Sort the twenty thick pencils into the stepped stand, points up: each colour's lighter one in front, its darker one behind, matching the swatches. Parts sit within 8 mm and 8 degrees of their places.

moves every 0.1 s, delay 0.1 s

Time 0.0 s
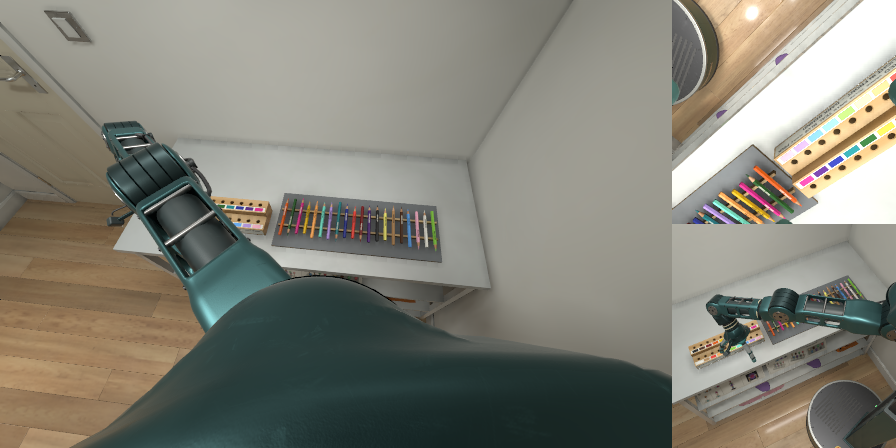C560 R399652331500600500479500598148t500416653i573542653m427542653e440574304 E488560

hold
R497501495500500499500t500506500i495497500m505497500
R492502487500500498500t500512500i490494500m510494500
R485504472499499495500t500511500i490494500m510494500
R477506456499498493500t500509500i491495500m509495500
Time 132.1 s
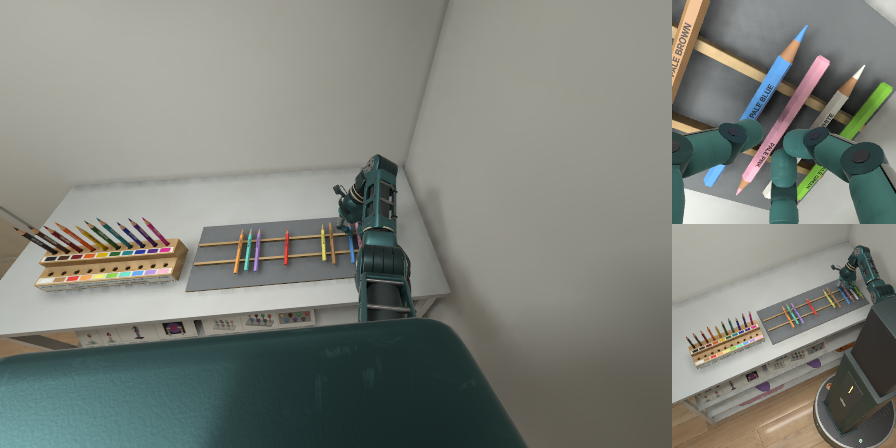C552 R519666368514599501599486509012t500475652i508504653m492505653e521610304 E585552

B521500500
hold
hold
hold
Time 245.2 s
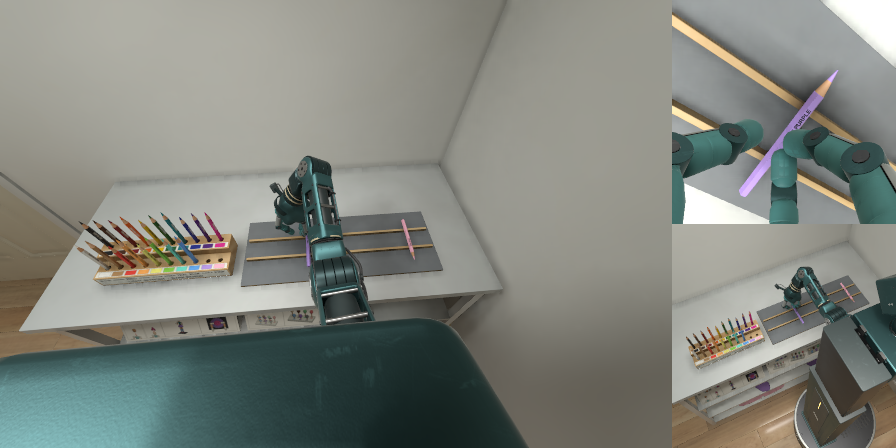C552 R477662366510599504599489513012t500475652i507504652m492505653e501612302 E585552

R505512499
R501504499500500500500
hold
R500500500500500500500
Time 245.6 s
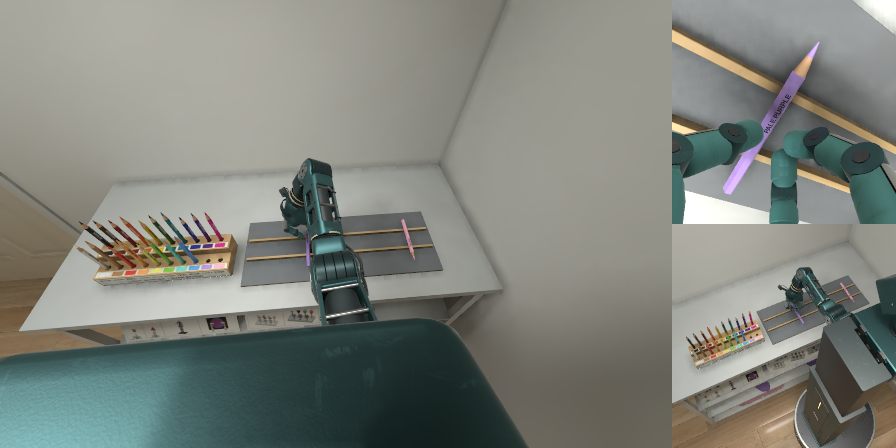C552 R480666365514599501599486510012t500475652i507504652m492505653e501612302 E585552

hold
hold
R499506500
R499512500
R501515500
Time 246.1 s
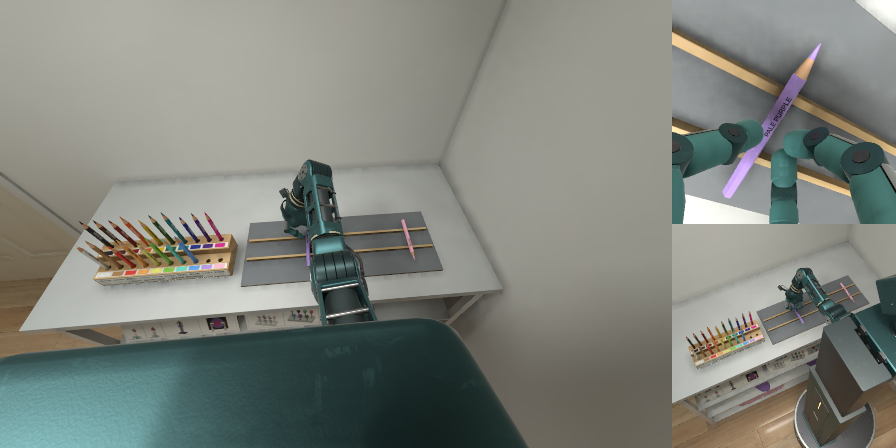C552 R480669366514599501599486510012t500475652i507504652m492505653e501612302 E585552

R502514501
R502511500
R501508500
R501506500
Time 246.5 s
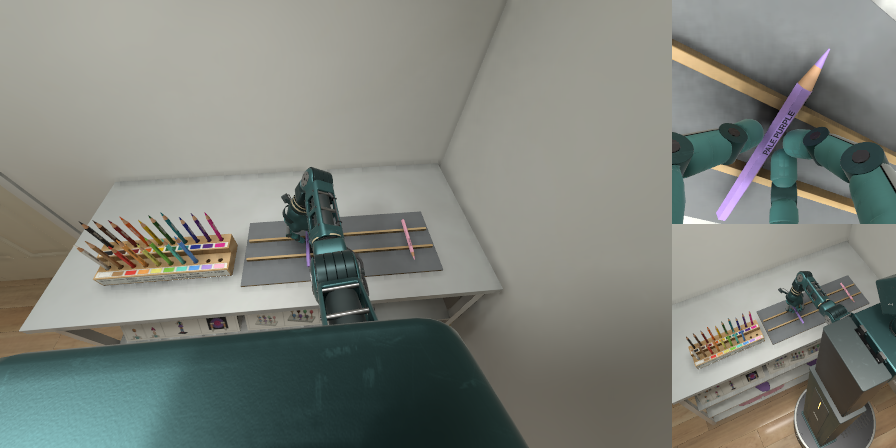C552 R480674366514599501599486510012t500475652i507504652m492505653e501612302 E585552

R500503500
R500501500
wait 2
Rt500505500
hold
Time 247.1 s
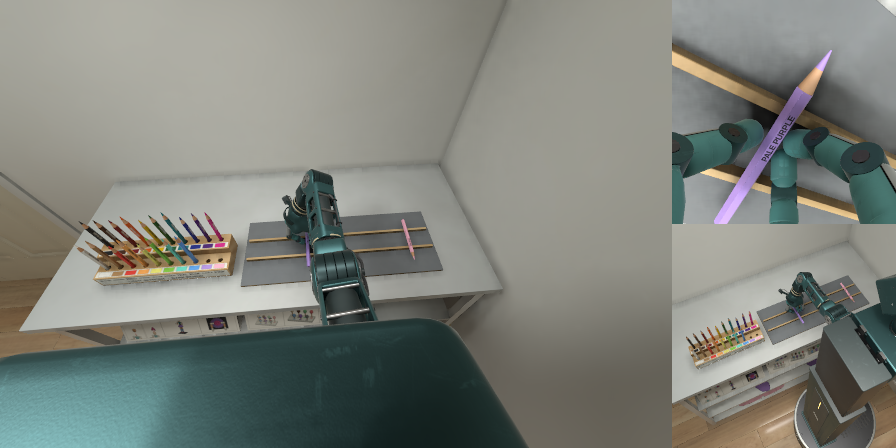C552 R481675366514599501599486510012t500475652i507504652m492505653e502612302 E585552

hold
Rt500504500
Rt500506500i499500500m502499499
Rt500508499
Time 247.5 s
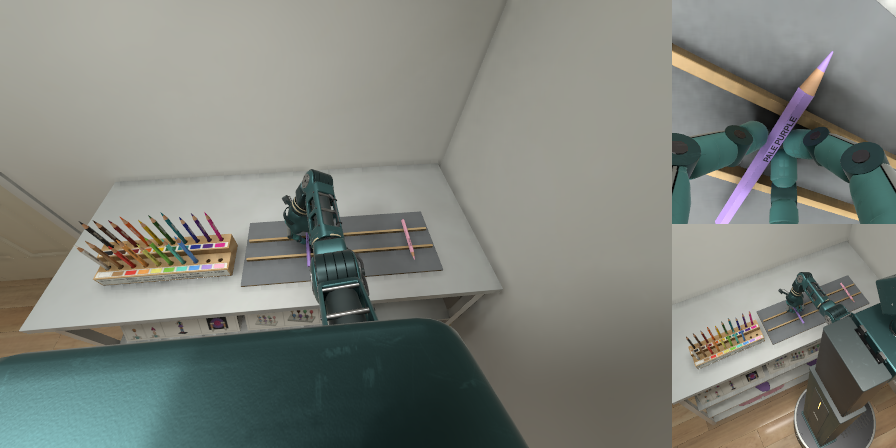C552 R481675366514599501599486510010t500479653i508504652m492505653e502612302 E585552

Rt500509498m503498498
Rt500508497i498499500m504498498
Rt500506496i497498500m504497497
Rt500505495i496498499m505497497
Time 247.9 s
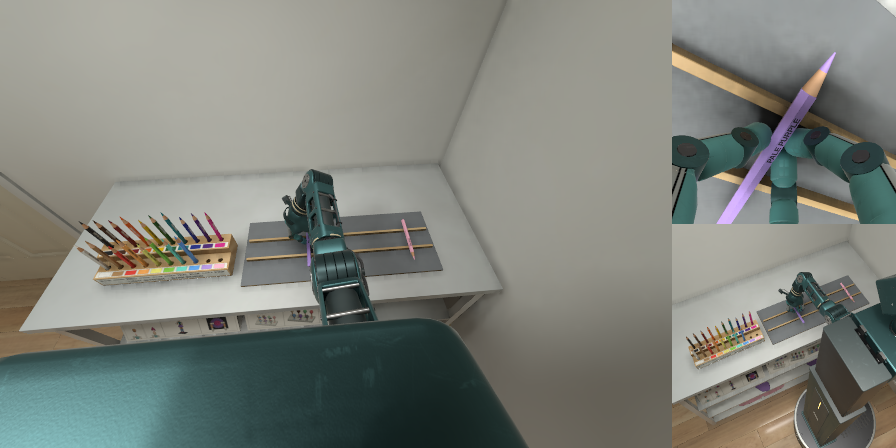C552 R481675366514599501599486510008t500481653i508505653m492505653e502612302 E585552

hold
hold
R499492500
R497483500501500501500
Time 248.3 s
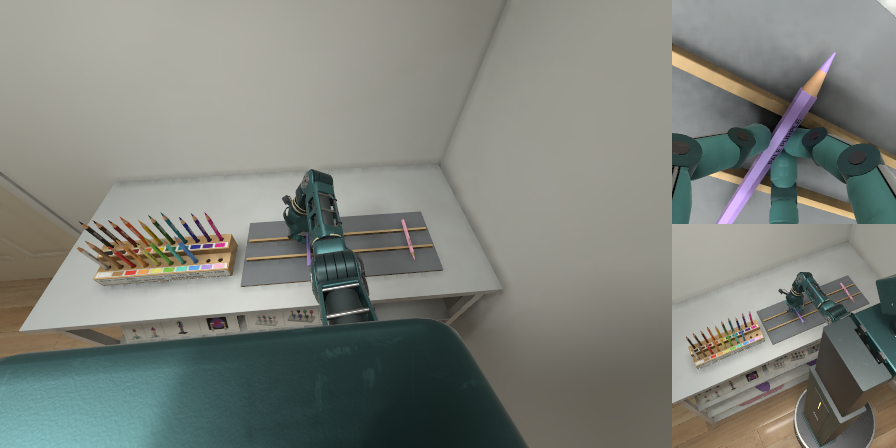C552 R481674366514599501599486510008t500481651i507504654m493504652e502612302 E585552

R489477501503498503500
R479475502506496507500
R463477503514492515500
R450482503520488521500
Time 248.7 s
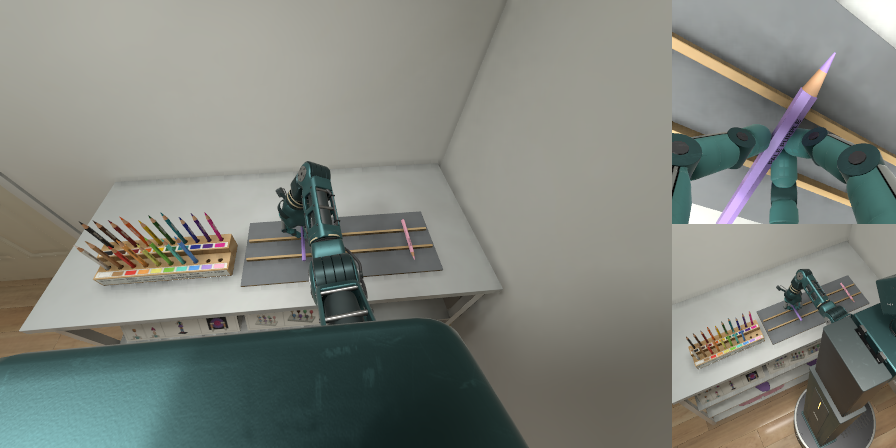C552 R475665367508599507599491512008t500481651i507504654m493504652e501614300 E585552

R445485500523486522500
R446485497525486523500
R449485492526487523500
R453484487527487522500
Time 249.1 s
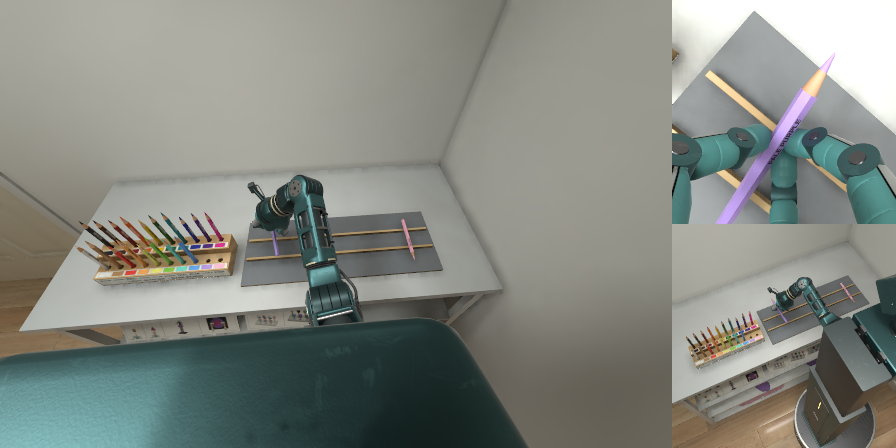C552 R452658368473589537593515533008t500481651i507504654m493504652e499626290 E585552

R458482482528488521500
R463479477529488520500
R468477470530488518500
R472479466530489517500
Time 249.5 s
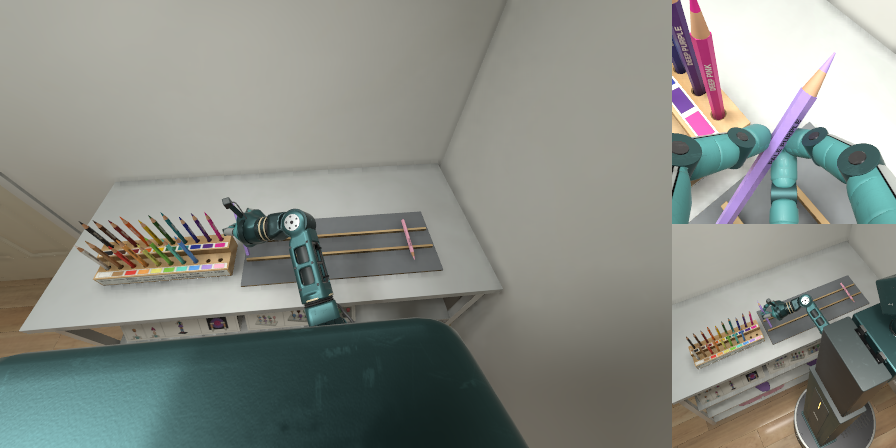C552 R432648361440554560578523558008t500481651i507504654m493504652e500638276 E585552

R474487465529491514500
R474498468526494511500
R472509476521496508500
R471515486516498504500
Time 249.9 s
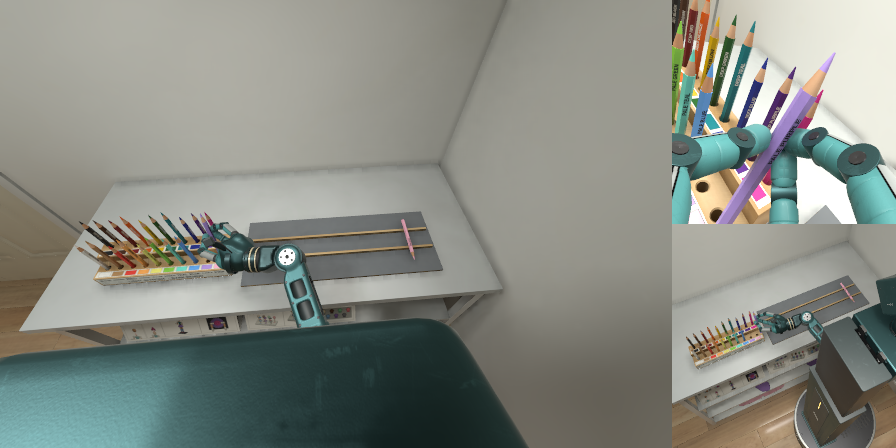C552 R418642345424509565566507575008t500481651i507504654m493504652e500646261 E585552

R476510499509499501500
R484503507
R492500506
R498500502500500500500
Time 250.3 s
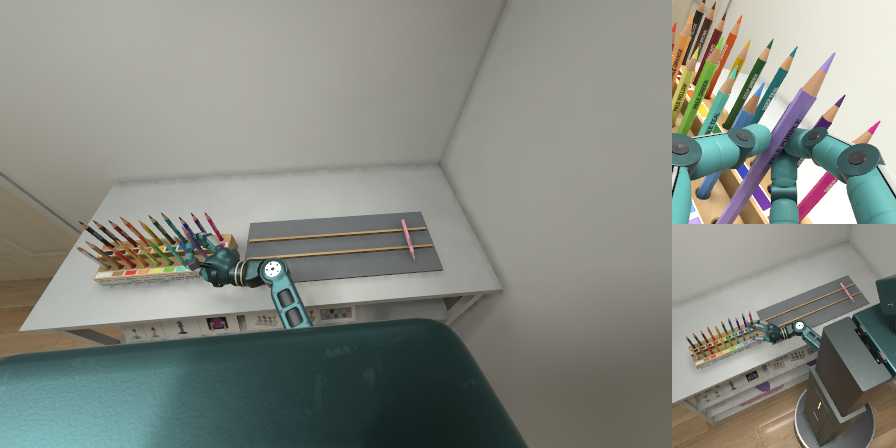C552 R409645344424500565565500576008t500481651i507504654m493504652e496644263 E585552

hold
hold
R500503501501500501500
R499506502501500502500
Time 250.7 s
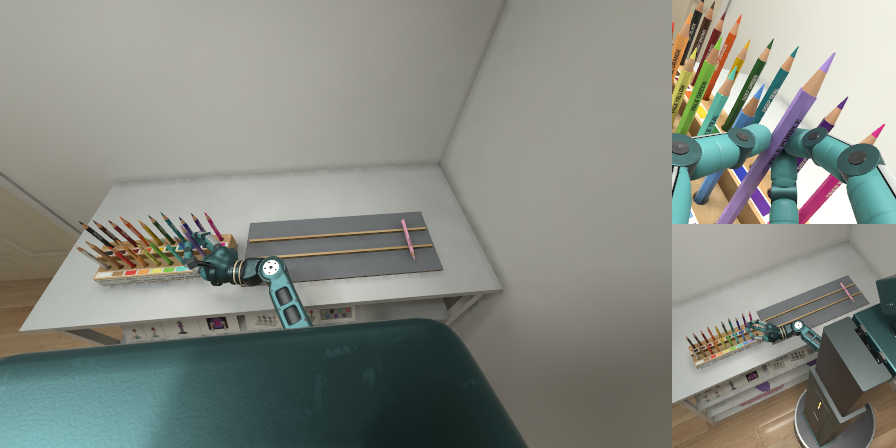C552 R408645345424500565565500576008t500481651i507504654m493504652e496644263 E585552

R499507501
R500507500
R500509500
R500510500
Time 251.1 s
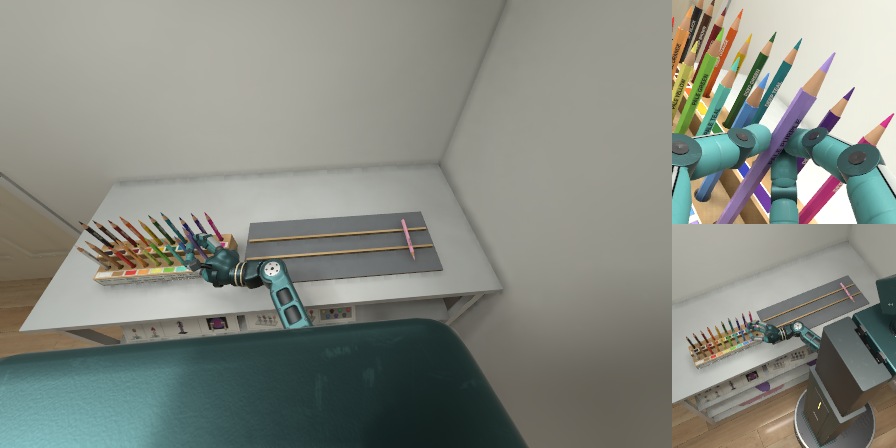C552 R408648345424498565565501576008t500481651i507504654m493504652e495643264 E585552

R500512500
R500514500
R500513500
R500511499
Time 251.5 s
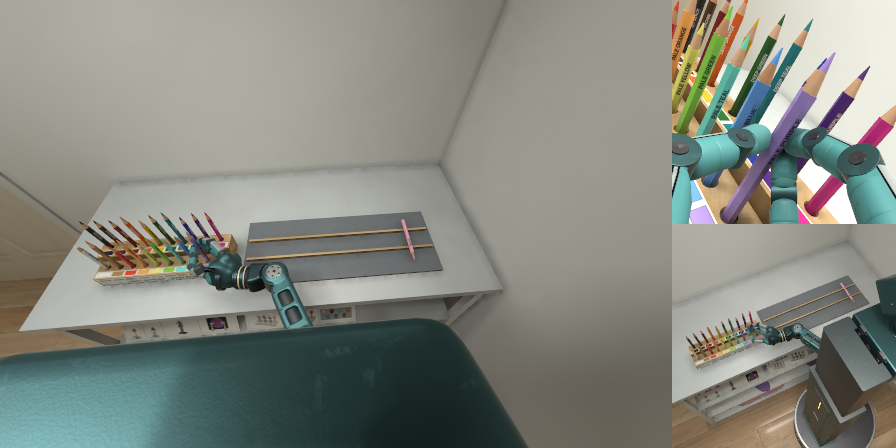C552 R408653345424498565565501576008t500481651i507504654m493504652e495643264 E585552

R500506499
R500502500
hold
hold
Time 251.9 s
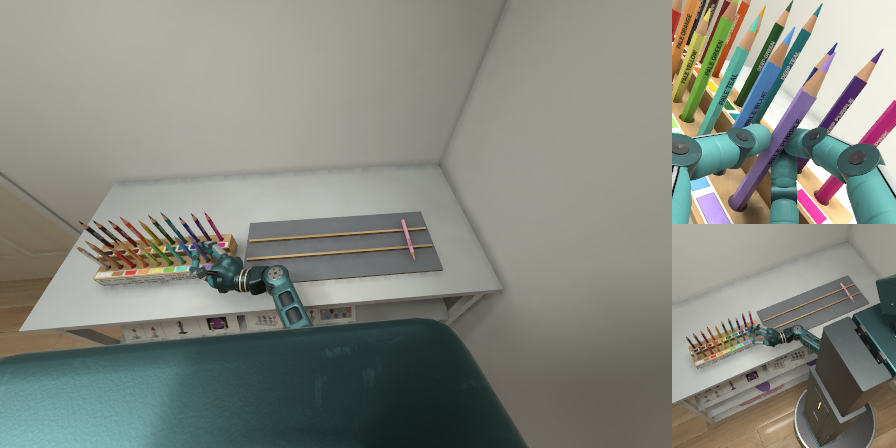C552 R408656345424498565565501576008t500481651i507504654m493504652e495643265 E585552

Rt500495500i500500498m500500501
Rt500492500i499500497
Rt500489500i500500497
Rt500494500i500500499m501500499
Rt500500501i500500501
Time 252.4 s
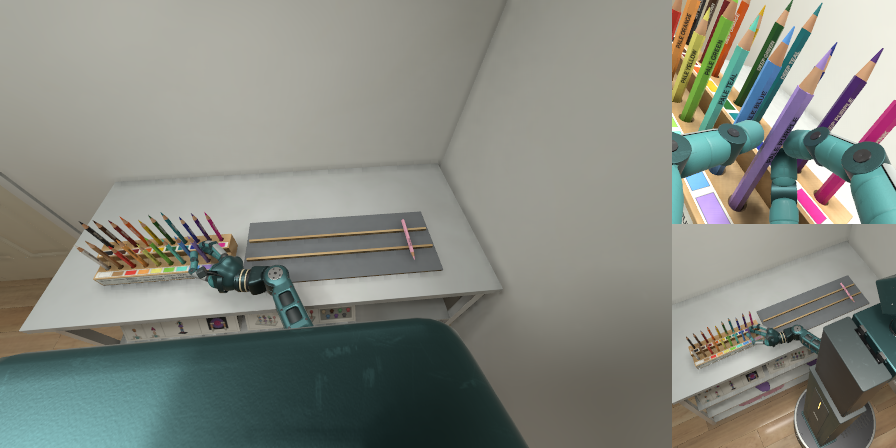C552 R408656345424498565565501576014t500472651i507504651m492505653e495643265 E585552

Rt500504501
hold
hold
hold
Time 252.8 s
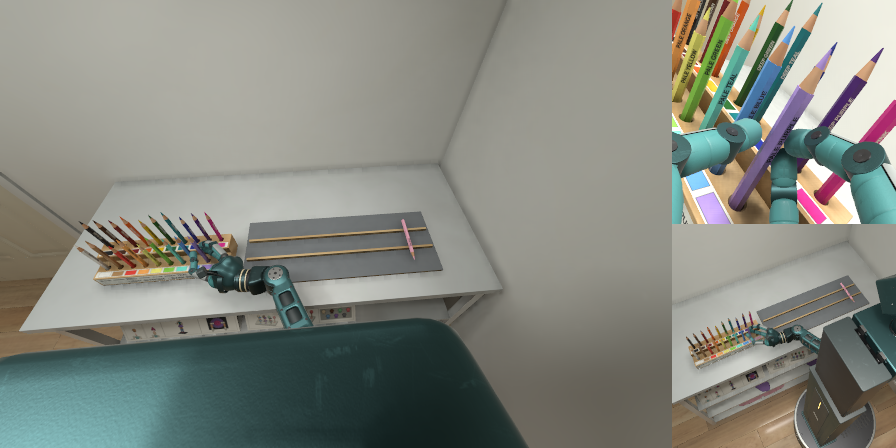C552 R408656345424498565565501576012t500475652i508505652m492504652e495643265 E585552

hold
R506499496
R514499493501500500500
R523498491505500498500
R531497494510500494500
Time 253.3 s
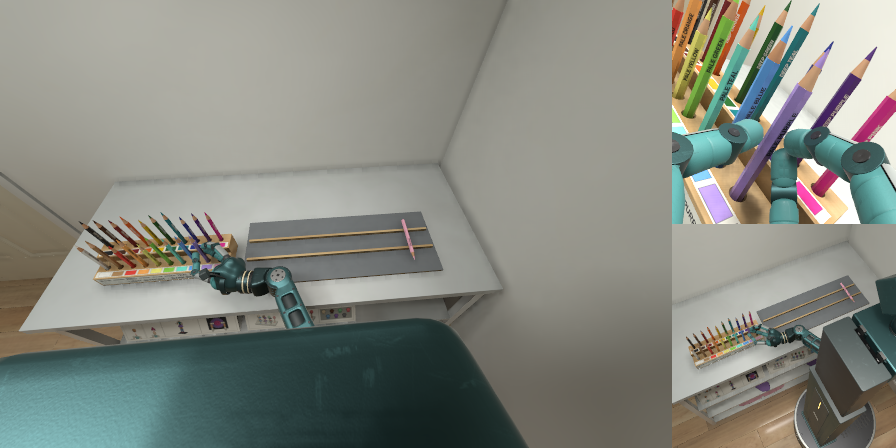C552 R412656343424497565565499576012t500475652i508505652m492504652e499645261 E585552

R539499506519500488500
R543502518527499482500
R545502524530498478500
R545501525529497477500
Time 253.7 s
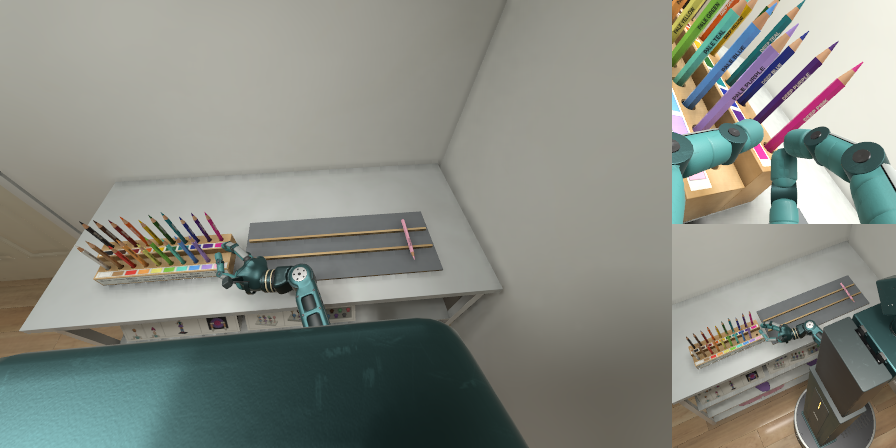C552 R430656347422493562559461570012t500475652i508505652m492504652e505646262 E585552

R547499523528496476500
R549497522528496475500
R551496521527497475500
R554496521526497474500
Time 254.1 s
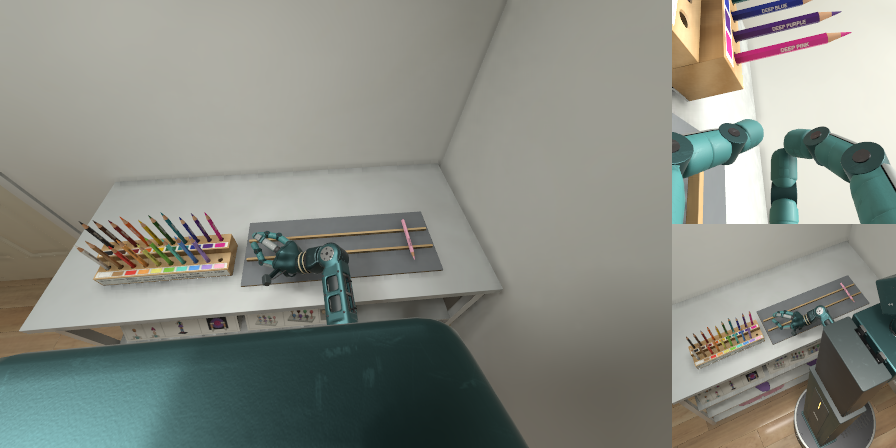C552 R451655357416498555532417546012t500475652i508505652m492504652e512644268 E585552

R557498520525496473500
R560499518524495472500
R562503516522494471500
R564506515520493470500
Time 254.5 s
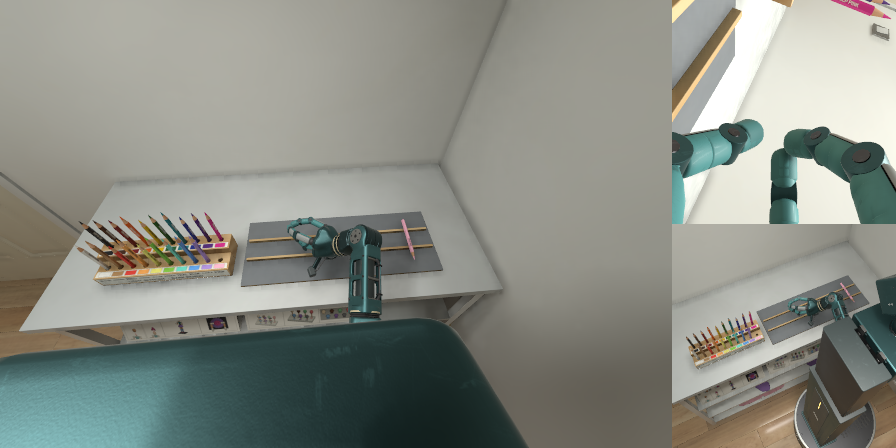C552 R477655365415513550491401511012t500475652i508505652m492504652e519641273 E585552

R565508513515492470500
R564509511510491470500
R565508509504491471500
R565506507498491471500
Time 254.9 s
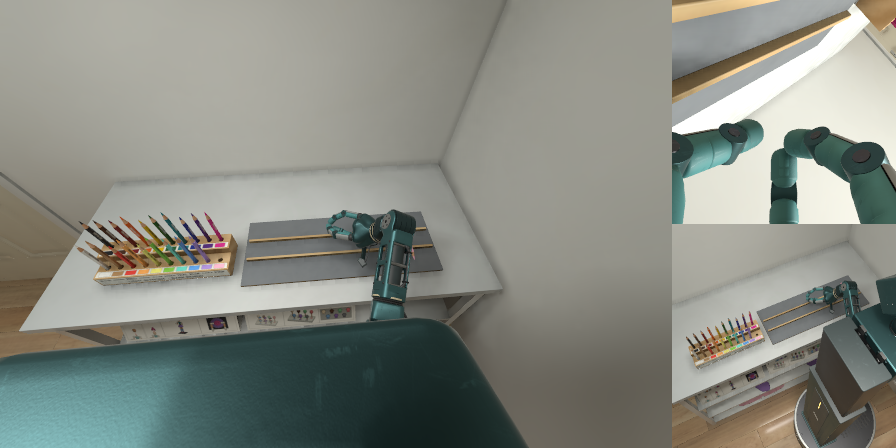C552 R506660370420542544449415488012t500475652i508505652m492504652e528634281 E585552

R565503505492492470500
R564501503487493469500
R562499499484494469500
R560497495483495468500
